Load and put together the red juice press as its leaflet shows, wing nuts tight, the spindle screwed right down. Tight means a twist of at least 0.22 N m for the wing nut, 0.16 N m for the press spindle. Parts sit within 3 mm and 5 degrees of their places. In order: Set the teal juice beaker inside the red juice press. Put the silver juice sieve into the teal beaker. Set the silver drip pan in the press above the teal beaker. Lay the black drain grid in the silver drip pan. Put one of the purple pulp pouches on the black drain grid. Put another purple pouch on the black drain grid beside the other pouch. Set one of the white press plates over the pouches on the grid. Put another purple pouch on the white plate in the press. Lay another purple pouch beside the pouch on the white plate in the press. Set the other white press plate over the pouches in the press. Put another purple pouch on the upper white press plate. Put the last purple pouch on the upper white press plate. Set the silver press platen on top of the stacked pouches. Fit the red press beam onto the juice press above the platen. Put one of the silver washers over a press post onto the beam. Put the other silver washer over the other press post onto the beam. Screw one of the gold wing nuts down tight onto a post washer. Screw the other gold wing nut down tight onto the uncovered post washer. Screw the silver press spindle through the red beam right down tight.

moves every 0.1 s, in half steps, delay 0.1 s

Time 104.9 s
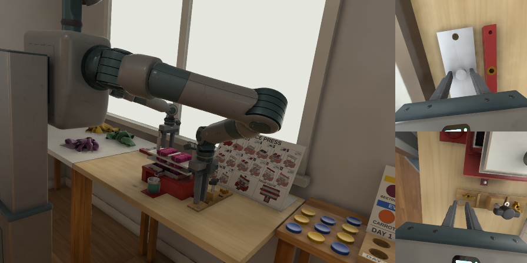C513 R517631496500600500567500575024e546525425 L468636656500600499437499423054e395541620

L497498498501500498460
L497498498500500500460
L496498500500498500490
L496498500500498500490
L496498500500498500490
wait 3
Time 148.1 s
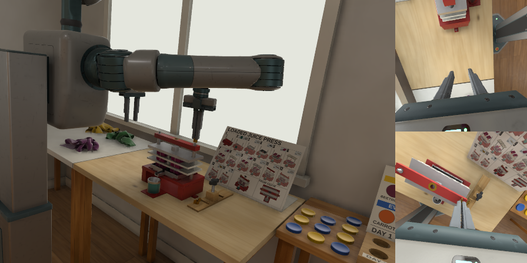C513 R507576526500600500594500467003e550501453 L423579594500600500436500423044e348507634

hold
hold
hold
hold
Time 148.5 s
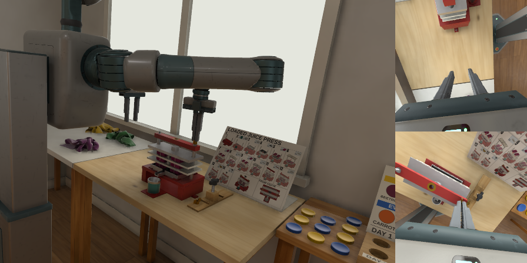C513 R507577526500600500594500467003e550502453 L423579594500600500436500423044e348507634

R498498499500546500500
R498498499500592500500e499498506
R498498499500628500500
R498498499500634500540
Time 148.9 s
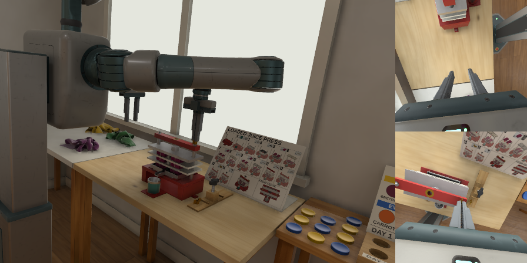C513 R507577526500600500581500441003e550502453 L423579594500600500436500423044e348507634

R498498499500600500540
R498498499500556500540
hold
hold
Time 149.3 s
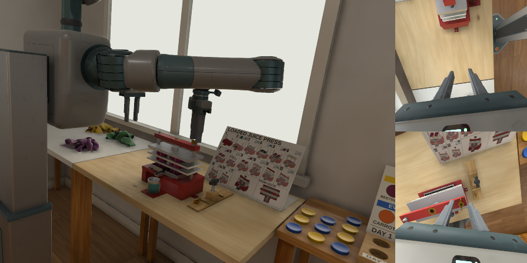C513 R507577526500600500540500408048e550502453 L423579594500600500436500423044e348507634

hold
R497498498
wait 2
R477498500500488500500e498492518
R454498502500478500500
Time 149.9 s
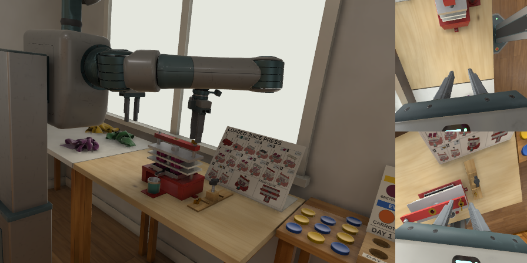C513 R507577526500600500539500408048e550502453 L423579594500600500436500423044e348506634

R431498516500470500500
R426498532500466500500
R458500549500464500500
R499500558500464500500
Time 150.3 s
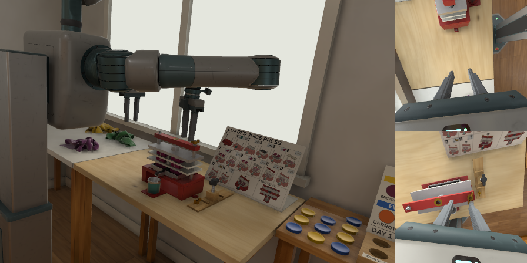C513 R497577529500600500554500416048e549501461 L423579594500600500436500423044e348507634

R539500555500464500500
R559498537500464500500e501500498
R562498503503464499500
R549498467503464499500
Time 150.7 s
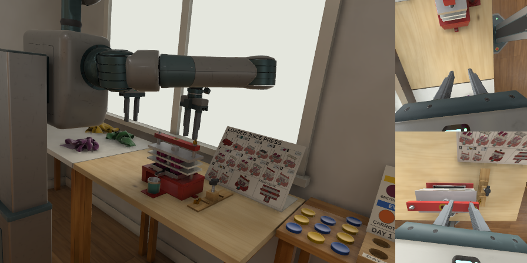C513 R502578538500600499570500429047e548501468 L423579594500600500436500423044e348507634

R518500433501464498500
R486500416501464498500
R455500420500466500500
R433500437500466500500
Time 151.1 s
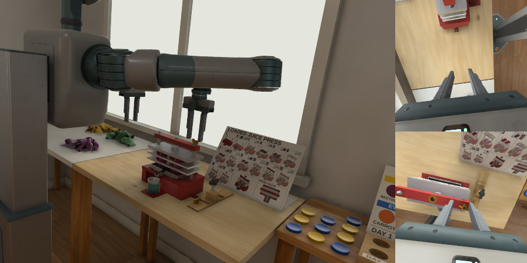C513 R505578528500600501583500445048e550502457 L423579594500600500436500423044e348506634

R430498476497466501500e497496536
R441498515497464501500e493488564
R467498550497464501500
R495498570500464500500
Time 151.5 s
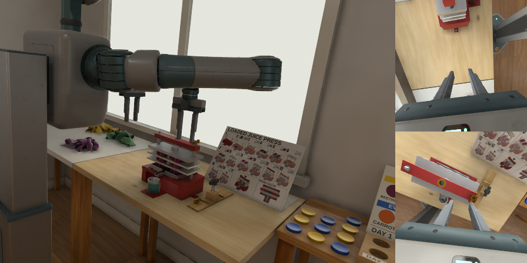C513 R495578525500600500593500462048e549501459 L423579594500600500436500423044e348507634

R524498564500466500500
R546498543502464501500
R554500500502464501500
R550500461502464501500
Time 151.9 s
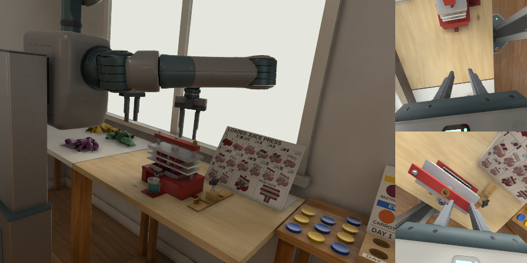C513 R499578534500600499598500482047e549501467 L423579595500600500436500423044e348507634

R532500426501466498500
R510500408501466498500e504506413
R481500413501464498500e502500433
R456498435500464500500
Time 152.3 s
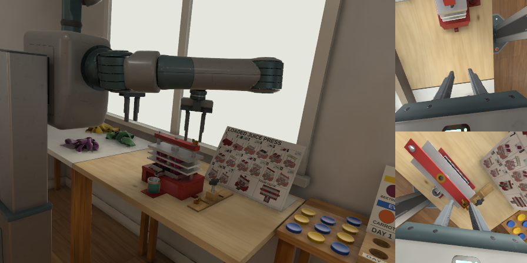C513 R504578524500600500600500502048e550503454 L423579594500600500436500423044e348507634

R443498479500464500500
R441498520497466501500
R456498555497466501500
R479500572498464499500
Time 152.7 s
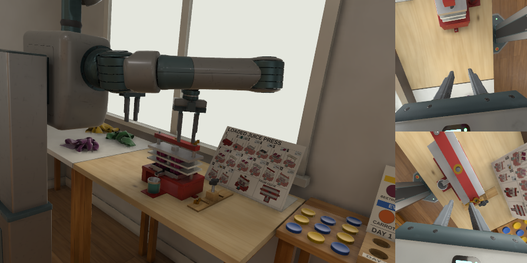C513 R496578520500600500598500522048e550502454 L423579594500600500436500423044e348507634

R511500561500464500500
R538500538502464501500
R559498496502464501500e504504455
R567498459502464501500e506504419
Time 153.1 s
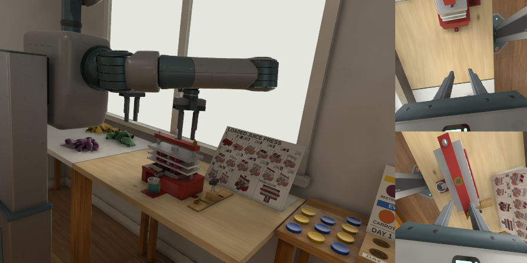C513 R498578530500600499591500541047e549502463 L423579595500600500436500423044e348507634

R558498430501464498500e505504402
R534500415501466498500e500506401
R499500422501466498500
R465500446500466500500
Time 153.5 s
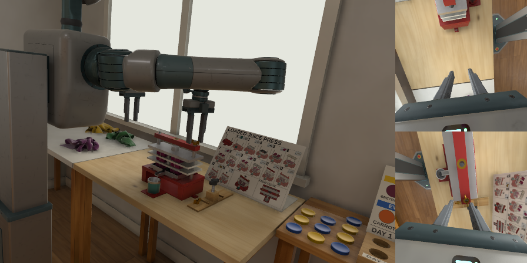C513 R506578520500600500581500559048e550503449 L423579594500600500436500423044e348506634

R442498483498464499500
R432498519498464499500
R444498548498464499500
R467498562499464502500
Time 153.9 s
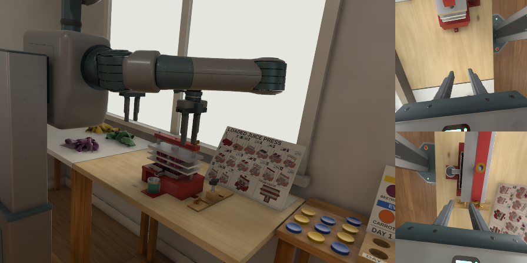C513 R497578518501600500565499576048e550503453 L423579594500600500436500423044e348507634

R507498556499464502500
R544498539502464501500e500500500
R574498501502464501500e502502447
R583500472502466501500e502504417
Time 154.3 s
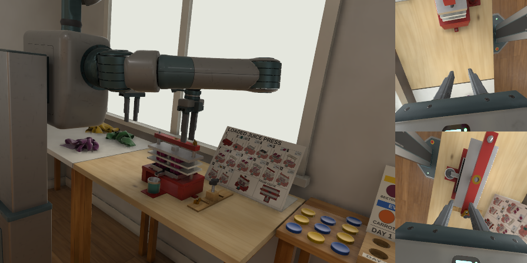C513 R500578526500600500550500586047e550503458 L423579594500600500436500423044e348507634

R553500483500466500500
R513500510501468498500
R487500525501476498500
hold
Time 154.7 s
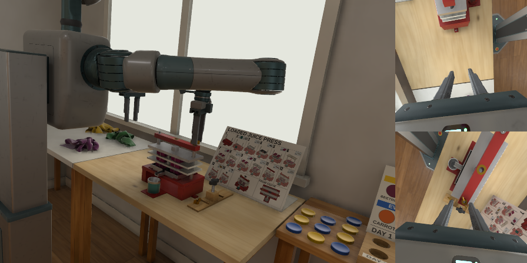C513 R507579525500600500531500595048e550503452 L423579594500600500436500423044e348507634

hold
hold
hold
R499498497500500500500
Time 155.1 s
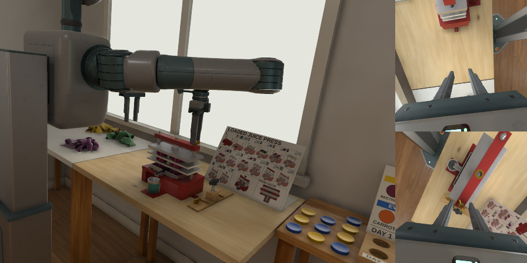C513 R506579526500600500530500596048e550503453 L423579594500600500436500423044e348507634

R498498499500500500460
R497498501500500500460
R497498501500500500460
hold
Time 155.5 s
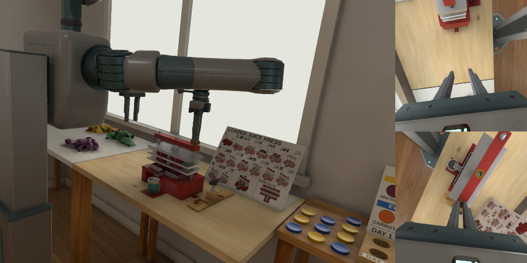C513 R507579526500600500530500596003e550503453 L423579594500600500436500423044e348507634

hold
hold
R498498496500522500500
R498498496500562500500
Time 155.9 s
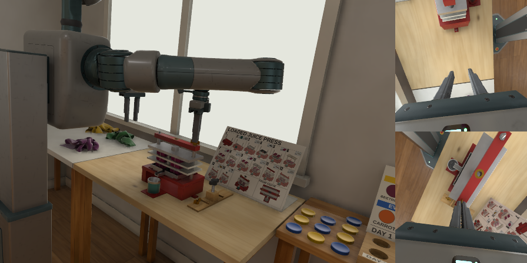C513 R507579526500600500530500595003e550503453 L423579594500600500436500423044e348507634

R498498496500598500500e499500506
R498498496500620500500
R498498496500628500500
R498498496500632500500e499498506
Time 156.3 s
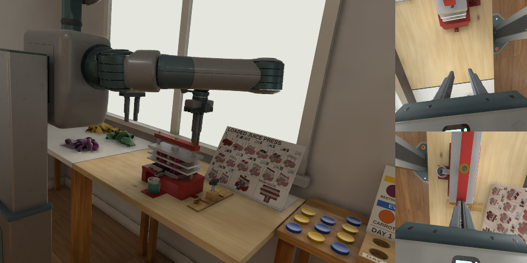C513 R507579527500600501574500567003e550503453 L423579594500600500436500423044e348506634

R498498496500634500500
R498498496500634500500
R498498496500616500500e499496506
R496498495500588500500
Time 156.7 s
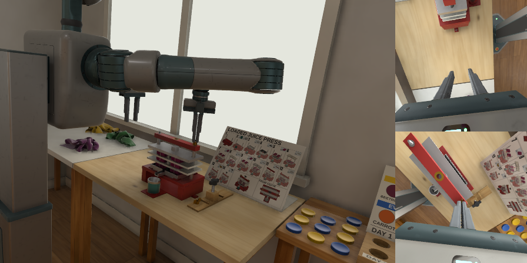C513 R507579527500600500600500499003e550503454 L423579594500600500436500423044e348507634

R496498495500562500500
R496498495500546500500
R496498495499540502500
R496498495499538502500
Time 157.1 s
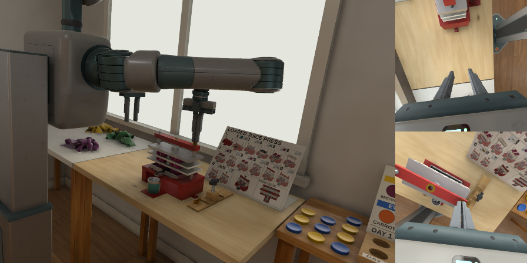C513 R507579527501600500593500464003e550502454 L423579594500600500436500423044e348507634

R496498495500534500500
R496498495500528500500
R496498495500520500500
R497498498500500500500
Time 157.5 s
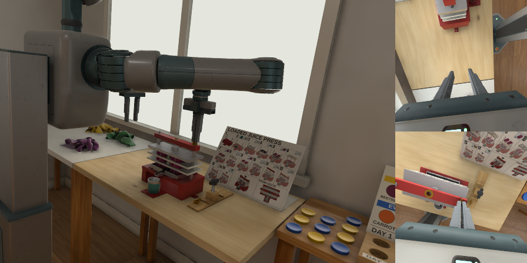C513 R507579527500600500586500448003e550503454 L423579594500600500436500423044e348507634

hold
hold
hold
hold
R497498498500500500500
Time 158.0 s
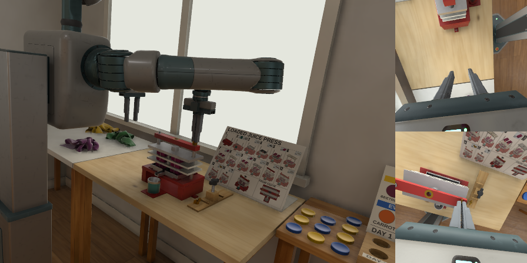C513 R507579527500600500586500449003e550503454 L423579594500600500436500423044e348507634

R497498498500510500500
R497498498500520500500
R497498498500520500500
hold
hold
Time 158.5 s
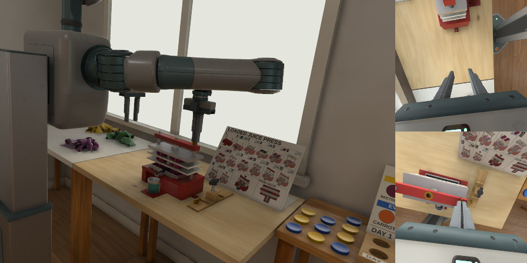C513 R507579527501600500583500444003e550503454 L423579594500600500436500423044e348507634

hold
hold
R497498498500504500523 L491490504
L482484510
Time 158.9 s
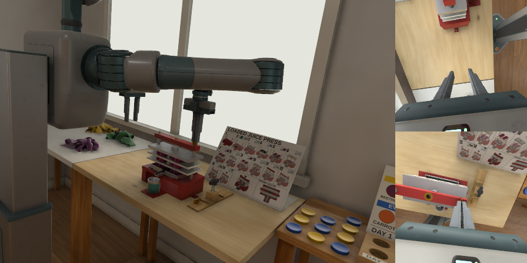C513 R507579526501600500581500442005e550503454 L423579594500600500436500423044e348507634

L468486520
R498494499 L460492530
R498480499 L460504530
R502464497 L466510524
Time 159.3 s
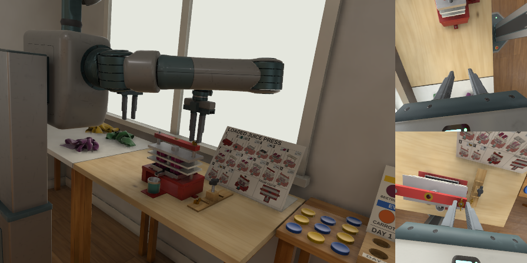C513 R507578526500600500581500441026e550503454 L419578598500600500436500423044e343506634

R512460481500502500500 L477512514
R526468462500504500500
R543498435500508500500
R555528414500510500508e494524393
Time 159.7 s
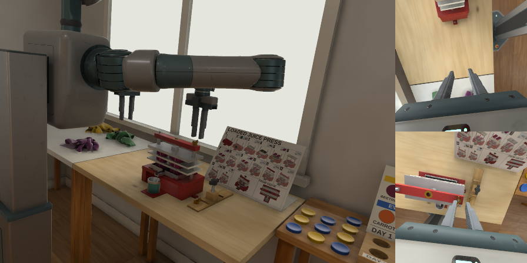C513 R509573523501600500580500440026e550501450 L415579601500600500436500423044e337507634

R561560406500510500500e489536380
R559582405500510500500e484542382
R552598412500508500500e481546399
R545608424500508500500
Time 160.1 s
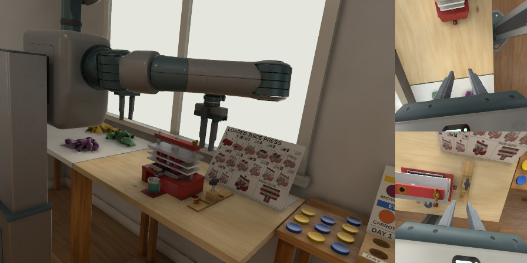C513 R519583508500600500576500435034e548506431 L415579600500600500436500423044e337507634

R524620446
R503632469498504499500
R479636492499504497500
R467632508501504498500e511550551
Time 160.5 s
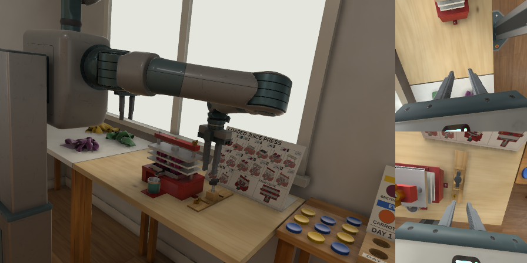C513 R523603500500600500574500433034e546514420 L415579600500600500436500423044e337507634

R464614513501504498500
R468592513
R479572508
R488558504
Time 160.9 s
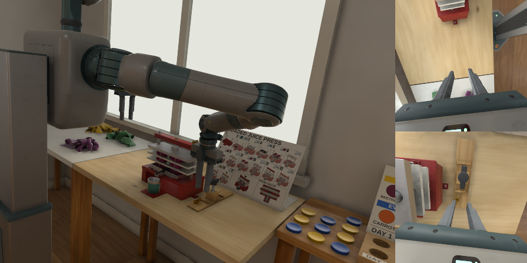C513 R518622502500600500573499431034e547522428 L415579601500600500436500423044e337507634

R494538501
hold
L498498499
hold
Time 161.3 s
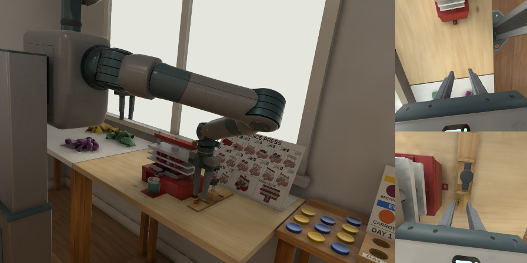C513 R517629502501600500573500431034e547526431 L415579601500600500436500423044e337507634

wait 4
L501500498
hold
hold
hold
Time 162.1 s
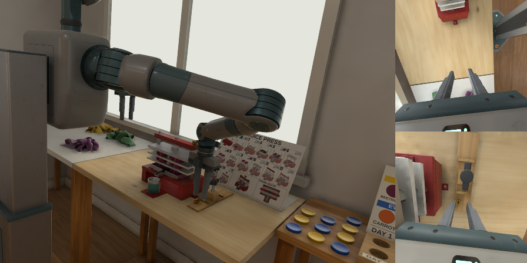C513 R517629503501600500573500431034e547526431 L416579601500600500436500423044e337507634

L497498498
hold
R498500499
R498506496499498502500
R498514496499496502500 L498498499
R498524496
R497528498
